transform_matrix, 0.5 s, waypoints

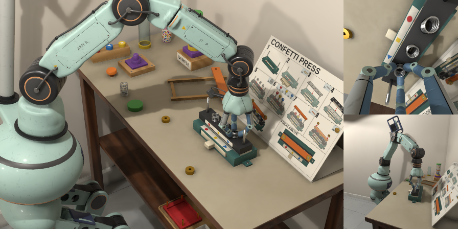R 440 -344 861, 0 0 -100, 100 1 0, 20, tips 0 -19 146, 13 8 146, -16 9 146. Camera -411 -1371 1895, 42 69 -59, 86 -52 0
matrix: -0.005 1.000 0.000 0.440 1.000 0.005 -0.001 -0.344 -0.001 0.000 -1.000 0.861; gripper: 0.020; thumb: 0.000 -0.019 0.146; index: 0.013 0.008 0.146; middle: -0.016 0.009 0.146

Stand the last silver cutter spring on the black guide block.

matrix: -0.005 1.000 -0.008 0.440 1.000 0.005 0.004 -0.344 0.004 -0.008 -1.000 0.860; gripper: 0.005; thumb: 0.000 -0.012 0.142; index: 0.004 0.003 0.142; middle: -0.007 0.004 0.142
